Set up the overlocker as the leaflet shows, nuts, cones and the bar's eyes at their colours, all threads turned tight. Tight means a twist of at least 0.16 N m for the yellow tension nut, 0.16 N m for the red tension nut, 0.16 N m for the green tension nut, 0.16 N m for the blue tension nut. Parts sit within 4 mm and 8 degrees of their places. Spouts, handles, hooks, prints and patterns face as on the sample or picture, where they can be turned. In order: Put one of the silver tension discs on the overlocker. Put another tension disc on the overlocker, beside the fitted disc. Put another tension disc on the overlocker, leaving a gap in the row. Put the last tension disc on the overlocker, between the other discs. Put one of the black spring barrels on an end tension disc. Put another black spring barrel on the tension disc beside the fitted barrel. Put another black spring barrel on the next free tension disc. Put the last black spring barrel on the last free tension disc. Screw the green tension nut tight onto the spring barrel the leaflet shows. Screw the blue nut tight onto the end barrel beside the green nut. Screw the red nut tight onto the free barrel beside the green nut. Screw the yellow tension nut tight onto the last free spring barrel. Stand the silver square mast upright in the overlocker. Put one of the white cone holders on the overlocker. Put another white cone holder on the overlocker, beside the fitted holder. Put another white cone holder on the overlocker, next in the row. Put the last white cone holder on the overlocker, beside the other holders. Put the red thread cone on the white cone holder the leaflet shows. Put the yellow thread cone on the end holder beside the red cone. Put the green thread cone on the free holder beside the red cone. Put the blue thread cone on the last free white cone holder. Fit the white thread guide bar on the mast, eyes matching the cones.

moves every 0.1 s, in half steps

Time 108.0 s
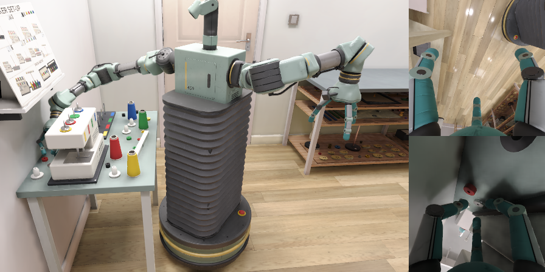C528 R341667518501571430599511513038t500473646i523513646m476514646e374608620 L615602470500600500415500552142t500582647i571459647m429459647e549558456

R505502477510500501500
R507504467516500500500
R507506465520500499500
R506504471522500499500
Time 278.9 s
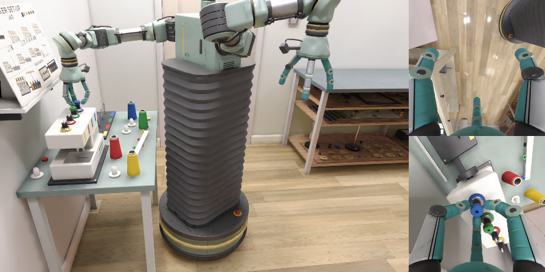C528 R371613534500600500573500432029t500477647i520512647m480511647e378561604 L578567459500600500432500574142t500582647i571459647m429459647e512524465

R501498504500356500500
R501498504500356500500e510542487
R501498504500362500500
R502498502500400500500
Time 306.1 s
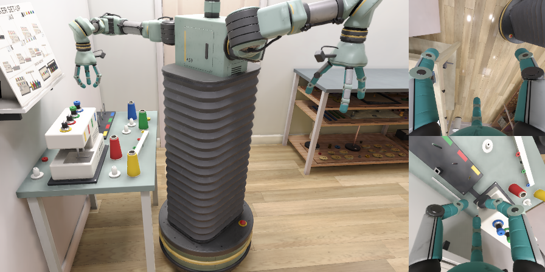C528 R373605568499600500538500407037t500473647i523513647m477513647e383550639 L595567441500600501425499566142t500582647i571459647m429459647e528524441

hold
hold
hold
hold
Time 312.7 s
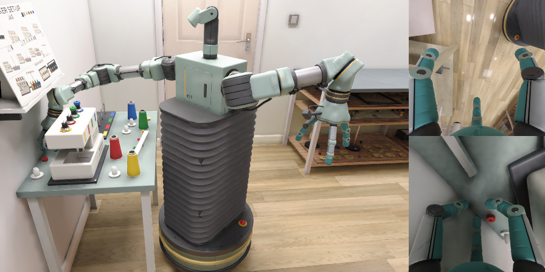C528 R332669532475594478560497420037t500473647i523513647m477513647e376605609 L595608442500600500425500566142t500582647i571459647m429459647e528564441

R509500462496498492500
R509500462496498492500e497500460
R509498460494498492500
R509498460492498492500
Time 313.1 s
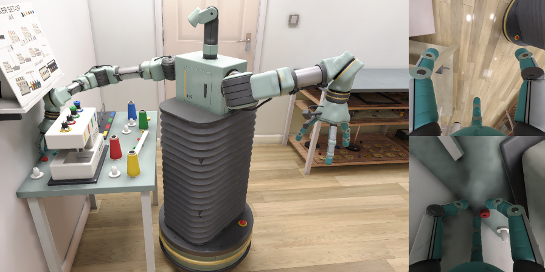C528 R333669525480595475561492421037t500473647i523513647m477513647e375606603 L595608442500600500425500566142t500582647i571459647m429459647e528564441

R511498460492498490500
R507498468492498490500
R505498476494498490500
R502498490496498494500
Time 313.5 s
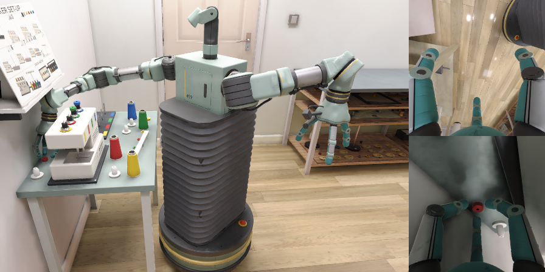C528 R334669519486595471561485422037t500473647i523513647m477513647e375607599 L595608442500600500425500566142t500582647i571459647m429459647e528564441

hold
hold
hold
R502500498508500500500
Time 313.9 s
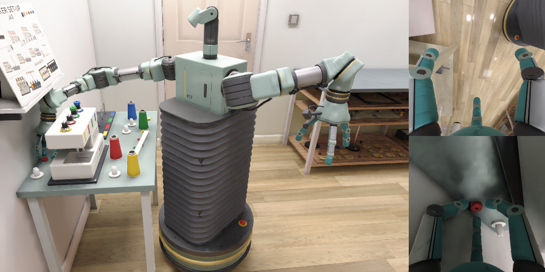C528 R334670519487595470561484423037t500473647i523513647m477513647e375607598 L595608442500600500425500566142t500582647i571459647m429459647e528564441

R502502494518500502500
R502506488530502503500
R500508488536502507500
R498506486536502507500
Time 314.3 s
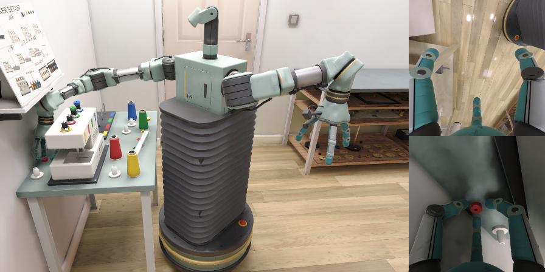C528 R334671517485598485561497421037t500473647i523513647m477513647e376606590 L595608442500600500425500566142t500582647i571459647m429459647e528564441

R498504490532502507500
R500500494522500503500
hold
R500498502504500502500
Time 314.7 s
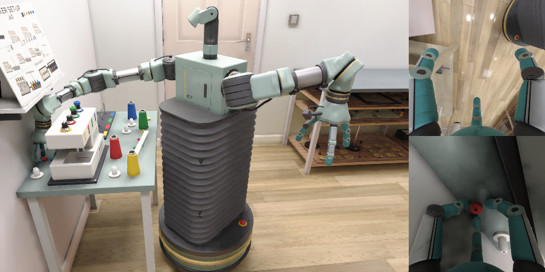C528 R334672516483599498561508421037t500473647i523513647m477513647e377605580 L596608442500600500425500566142t500582647i571459647m429459647e528564441

R500498502
hold
hold
Rt500505500i495497500m505497500
hold
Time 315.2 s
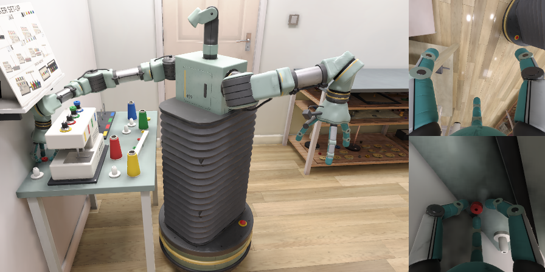C528 R334672516483598498560509421035t500474647i522513647m478513647e377605580 L596608442500600500425500566142t500582647i571459647m429459647e528564441

Rt500505500i495497500m505497500
Rt500505500i494497499m505497499
Rt500505500i495497500m505497500
Rt500505500i495497500m505497500
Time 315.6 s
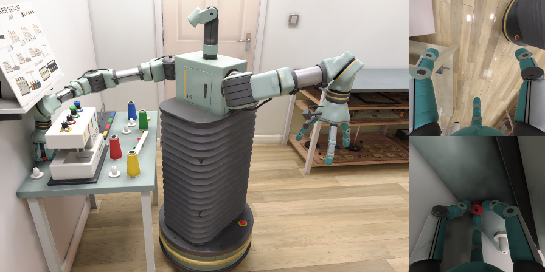C528 R334672516483598498560509421022t500480647i516510647m483509647e377605580 L596608442500600500425500566142t500582647i571459647m429459647e528564441

Rt500502499i497498499m503499499
Rt500507497i491495495m509495495
Rt500511494i485491491m515492491
Rt500513493i483490489m516491490
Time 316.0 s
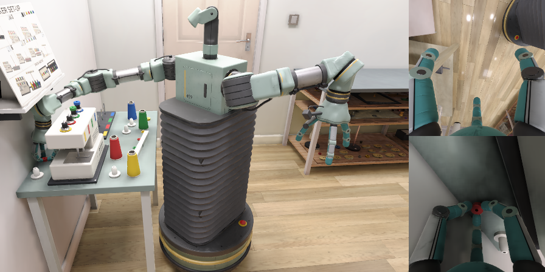C528 R334672516483598498560509421020t500481647i515509647m485509646e377605580 L596608442500600500425500566142t500582647i571459647m429459647e528564441

Ri484491490
Rt500512494
hold
Rm515492492
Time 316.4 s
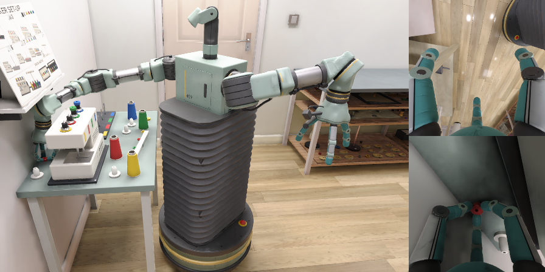C528 R334672516483598498560509421019t500482646i515508646m485508646e377605580 L596608442500600500425500566142t500582647i571459647m429459647e528564441

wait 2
R502494502498500498500
R502490504494500498500
R502488506488500498500
R502490508484498498500
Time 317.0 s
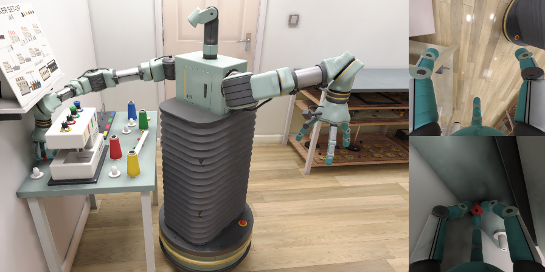C528 R334671516483598494560505421019t500482646i515508646m485508646e377605581 L596608442500600500425500566142t500582647i571459647m429459647e528564441

R504492510480498497500
R502492512478498497500
R504492512476500497500
R504490510476500497500
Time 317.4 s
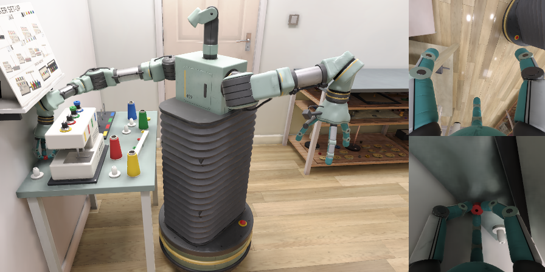C528 R334670518485597482561495421019t500482646i515508646m485508646e376605590 L595608442500600500425500566142t500582647i571459647m429459647e528564441

R504490510478500497500
R502492510478500497500
R502494514486500500500
R500496518492500504500
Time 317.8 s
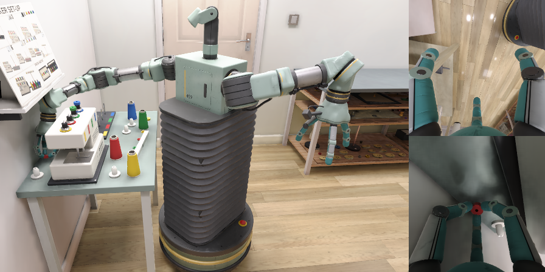C528 R334669519486595471561485422019t500482646i515508646m485508646e375607597 L595608442500600500425500566142t500582647i571459647m429459647e528564441

R499498526502502508500
R495498536506502510500
R493496542508502510500
R491496544506502510500i483492491
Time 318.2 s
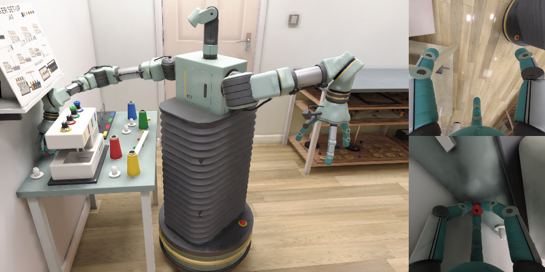C528 R333669524481595474561491421019t500482646i515508646m485508646e375606602 L595608442500600500425500566142t500582647i571459647m429459647e528564441

R493494542506502510500
R493496542506502510500
R495494542504502510500
R495494542504502510500
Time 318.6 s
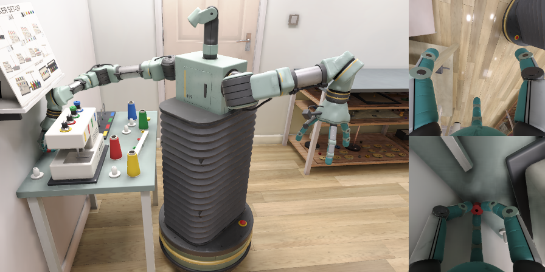C528 R332669531476594477560496420019t500482646i515509646m485508646e376605608 L595608442500600500425500566142t500582647i571459647m429459647e528564441

R497492542502502510500
R497490542502502510500
R499490542500502510500
R501488542500502512500
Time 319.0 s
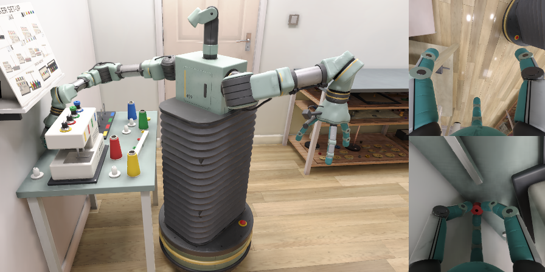C528 R331668538470593479559501420019t500482646i515509646m485508646e376604614 L595608442500600500425500566142t500582647i571459647m429459647e528564441

R503488544500502512500
R505488544502502512500
R507488548502502510500
R511488550504502510500
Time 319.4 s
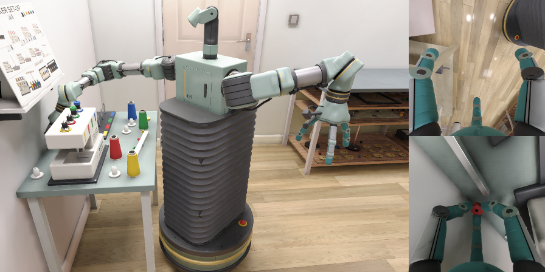C528 R331666545464591480558505419019t500482646i515509646m485508646e378603621 L595608442500600500425500566142t500582647i571459647m429459647e528564441

R517486556506502508500
R524488561508502504500
R534488567512502498500
R544488571518504492500
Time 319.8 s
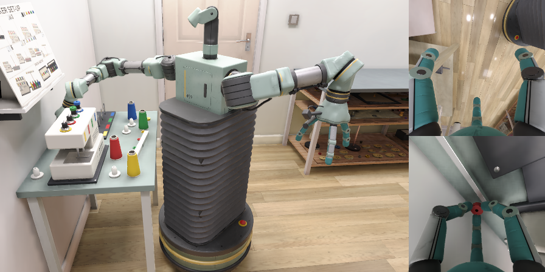C528 R335665555462591485557510419019t500482646i515509646m485508646e380601630 L595608443500600500425500566142t500582647i571459647m429459647e528564441

R556482569522504487500
R562472562524504483500
R569456552523502479500
R571440542521502479500
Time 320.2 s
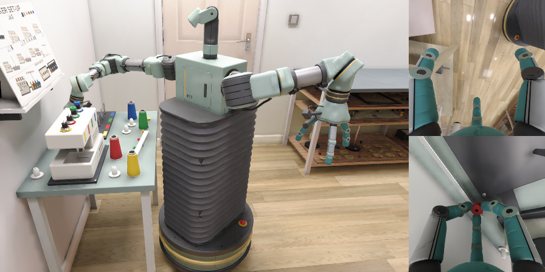C528 R346660566470595497557516419019t500482646i515509646m485508646e382598635 L595608443500600500425500566142t500582647i571459647m429459647e528564441

R567426526516500484500
R558414513510494490500
R552396495504486494500
R547378479500478496500e494460488 Le496502500
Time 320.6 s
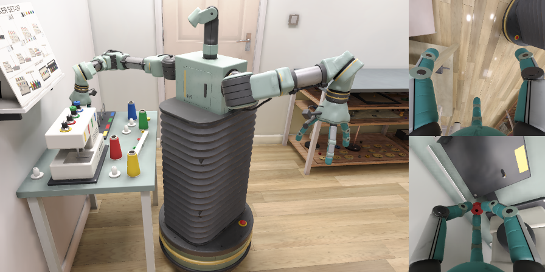C528 R355646568476597502561516422019t500482646i515509646m485508646e382593636 L595608443500600500425500566142t500582647i571459647m429459647e528564441

R543364465496472496500
R539362455496470498500
R535366445496470498500
R532374437498470498500
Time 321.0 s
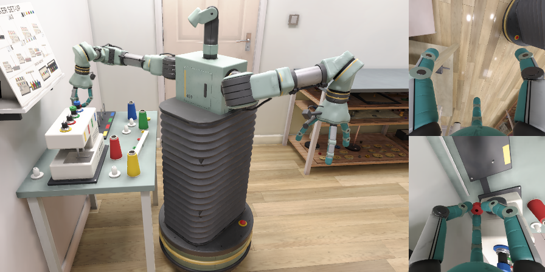C528 R361624560477597495573514433019t500482646i515509646m485508646e380586632 L595608443500600500425500566142t500582647i571459647m429459647e528564441

R532380427500468498500
R532388419500466498500
R532402409502466498500
R529420399502464498500
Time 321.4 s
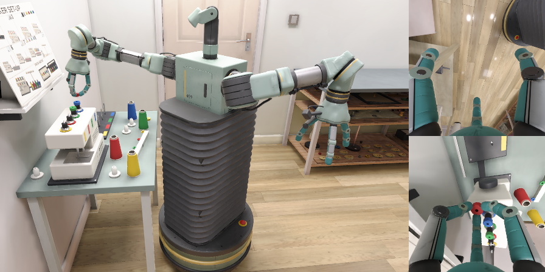C528 R366607546480598492585513448019t500482646i515509646m485508646e377576619 L595608442500600500425500566142t500582647i571459647m429459647e528564441

R529444383502460496500
R531464367502458496500
R532484355502454496500
R532498353500454496500
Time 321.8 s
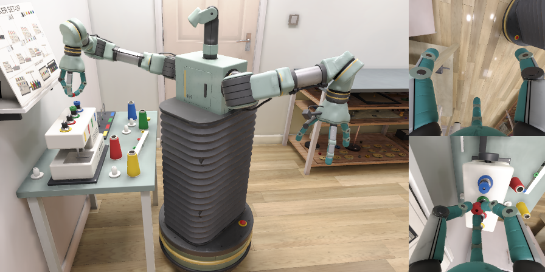C528 R371601524485598489595512470019t500482646i515509646m485508646e376571598 L595608442500600500425500566142t500582647i571459647m429459647e528564441

R529512365500454496500
R525522385498458494500
R516528422498468496500
R509528456498480498500
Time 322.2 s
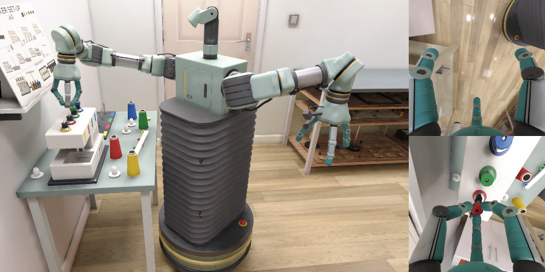C528 R375605506490599486599509492019t500482646i515509646m485508646e377574579 L596608442500600500425500566142t500582647i571459647m429459647e528564441

R504520484
R502510498498496500500
hold
hold
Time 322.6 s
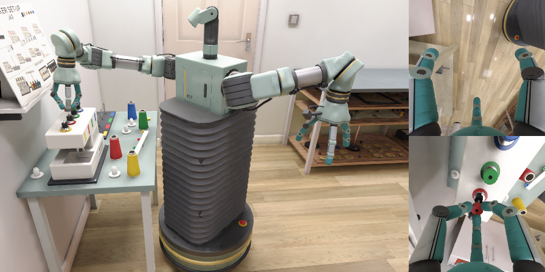C528 R375607504491599485600508495019t500482646i515509646m485508646e377577577 L596608442500600500425500566142t500582647i571459647m429459647e528564441

hold
hold
hold
R498496504
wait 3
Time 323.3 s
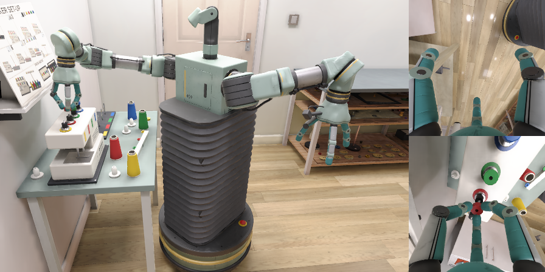C528 R375607505491598485600508495019t500482646i515509646m485508646e377577578 L596608442500600500425500566142t500582647i571459647m429459647e528564441

hold
R500500502
R500504502
R500510504
R500512504
R500514504
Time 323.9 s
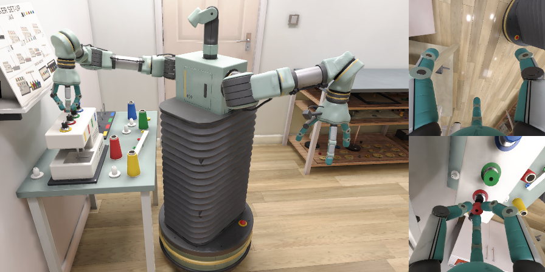C528 R375609505491598485600508495019t500482646i515509646m485508646e377578578 L596608442500600500425500566142t500582647i571459647m429459647e528564441

R500514502t500511495i483491490m515493492
R500514502
R500512502
R500514502e500518492
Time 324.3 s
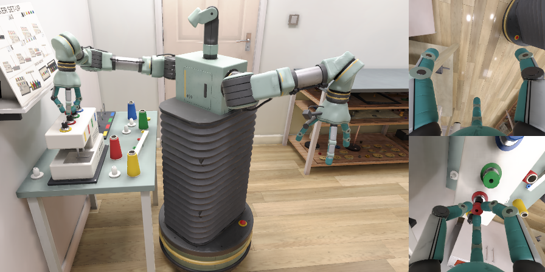C528 R375611505491598485600508495019t500482646i515509646m485508646e377580578 L596608442500600500425500566142t500582647i571459647m429459647e528564441

R500510502e500522492
R500498502e502502494
hold
Rt500509496m517490491
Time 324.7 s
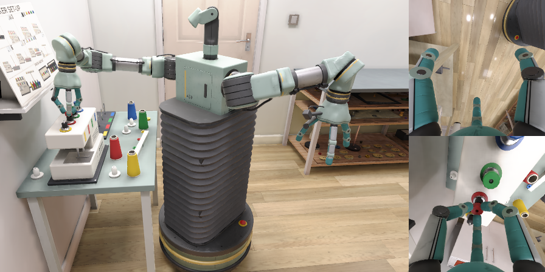C528 R375612504491598485600509495018t500483645i515508646m485510646e377581578 L596608442500600500425500566142t500582647i571459647m429459647e528564441

R500496504
hold
hold
R500496504500514500500
R500496504500530500500
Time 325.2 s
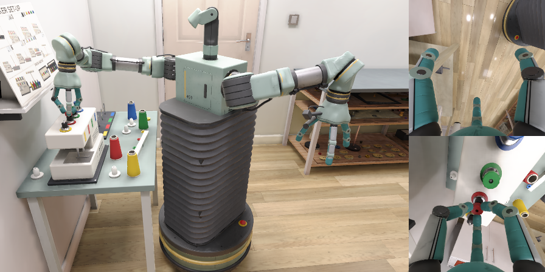C528 R375612504491598485599509494018t500483645i514508646m484510646e377580578 L596608442500600500425500566142t500582647i571459647m429459647e528564441

R500496502500542500500
R500498502500546500500
R500496502500546500500t500508497i483493490m517489490
R500496502500546500500
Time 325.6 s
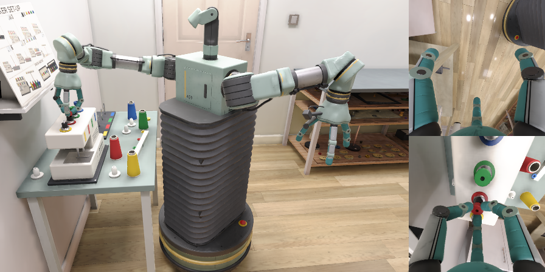C528 R375612504487598488595509471018t500484645i515508646m485510646e377577578 L596608442500600500425500566142t500582647i571459647m429459647e528564441

R500496502500546500500
R500498502500548500500
R500498502500548500500
R500498502500548500500
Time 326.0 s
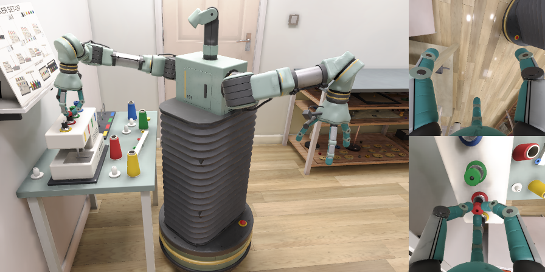C528 R375612504485598492584509447018t500484645i515509646m485510646e378573577 L596608442500600500425500566142t500582647i571459647m429459647e528564441

R500496502498546500500
R500496502498546500500
R500498502498546500500i481493490
R500498502500546500500
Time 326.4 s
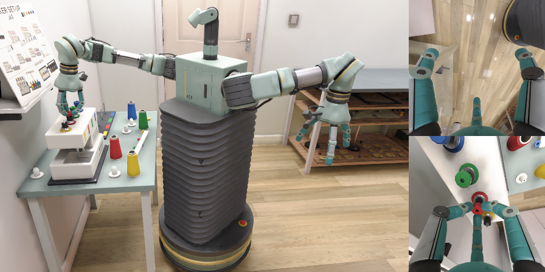C528 R375611504483598496568509427018t500484645i515509646m485510646e380569576 L596608442500600500425500566142t500582647i571459647m429459647e528564441

R500498502500546500500
R500496502500544500500
R500498502500532500500
hold
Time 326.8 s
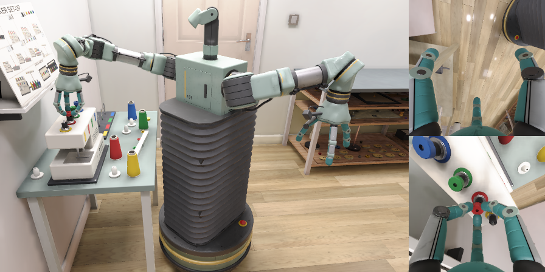C528 R375611504482598501548509413018t500484645i515509646m485510646e381565574 L596608442500600500425500566142t500582647i571459647m429459647e528564441

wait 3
Rt500504498i490497495m509494495
Rt500501500i499500500m501500500
Rt500498500i501501500m499501500
Rt500497500i502501500m498501500
Rt500496500i503502500m497501500
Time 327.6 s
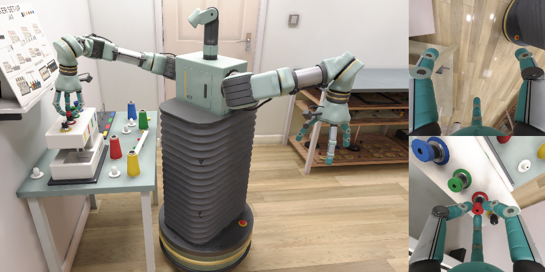C528 R375611504482598501546509411023t500482646i517510647m483511647e382564573 L596608442500600500425500566142t500582647i571459647m429459647e528564441

Rt500494500i505503499m495502499
Rt500495501i504502500m496501500
Rm497501500
hold
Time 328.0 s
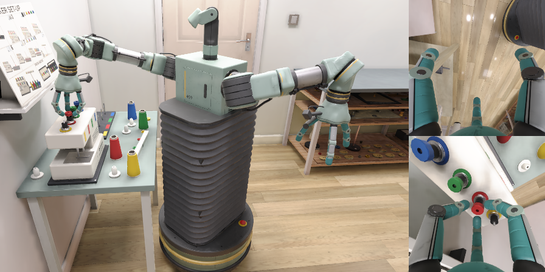C528 R375612504482598501546509411033t500476646i521512646m479513646e381565573 L596608442500600500425500566142t500582647i571459647m429459647e528564441

Rt500499500
R500498502500500494500
R498500502498500484500
R496502502497500476500
R496504502497500470500
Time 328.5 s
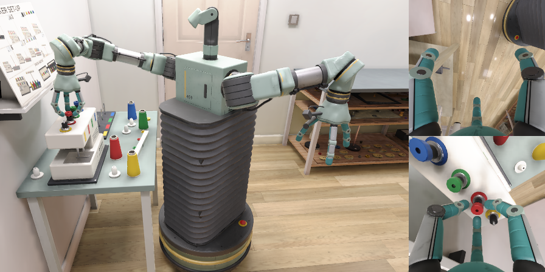C528 R375612504489599500546505411033t500475646i521512646m479513647e381566574 L596608442500600500425500566142t500582647i571459647m429459647e528564441

R496502502499498474500
hold
hold
hold
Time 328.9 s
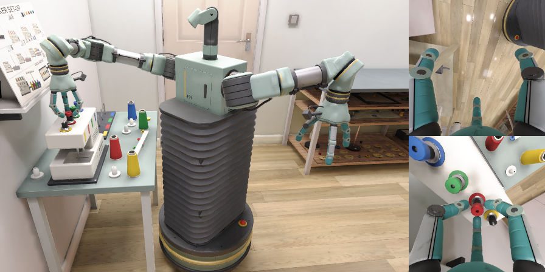C528 R375612504500600500547500412033t500475646i521512646m479513647e381567573 L596608442500600500425500566142t500582647i571459647m429459647e528564441

hold
R500498502t500501500i498499499m502498499
R500498502500492500500t500505498i492495497m507495497
R500498502500460500500t500502500i497498499m503498499
R500498502500424500500t500506498i493496497m508496497e494536488
